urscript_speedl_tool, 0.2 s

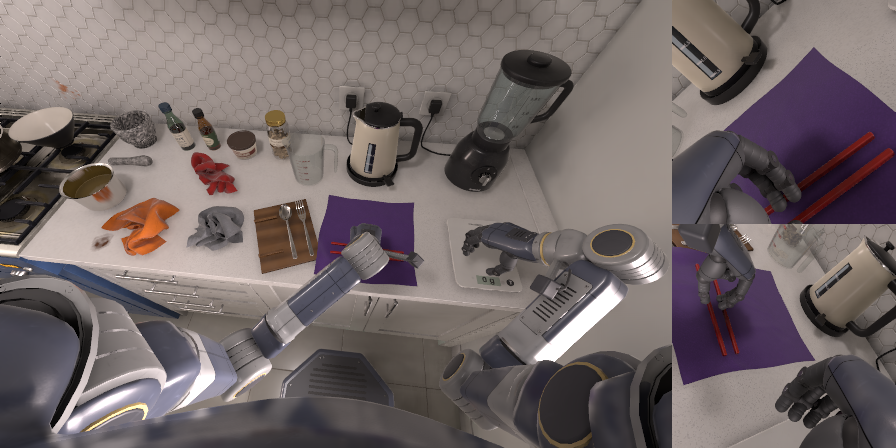R 325 530 241, 0 100 0, -57 0 82, 45, tips 15 17 124, 21 77 125, 4 77 125, -12 78 122, -28 80 109. L 90 635 314, 0 100 0, -19 0 -98, 13, tips 15 -33 124, 24 -61 125, 6 -61 125, -10 -40 65, -21 -39 59. Base. Head 6 57. Camera 1096, 0 84 54, 100 0 0

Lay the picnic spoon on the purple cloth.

speedl(in_tool([0.000, 0.000, 0.000, 0.00, 0.00, 0.00]), a=5) # right
rq_move(137) # right
set_thumb([0.000, 0.000, 0.000]) # right
set_index([0.000, 0.000, 0.000]) # right
set_middle([0.000, 0.000, 0.000]) # right
set_ring([0.000, 0.000, 0.000]) # right
set_little([0.000, 0.000, 0.000]) # right
speedl(in_tool([0.000, 0.000, -0.054, 0.00, 0.00, 0.00]), a=5) # left
rq_move(221) # left
set_thumb([0.000, 0.000, 0.000]) # left
set_index([0.000, 0.000, 0.000]) # left
set_middle([0.000, 0.000, 0.000]) # left
set_ring([0.000, 0.000, 0.000]) # left
set_little([0.000, 0.000, 0.000]) # left
set_base([0.000, 0.000, 0.00])
set_head([0.00, 0.00])
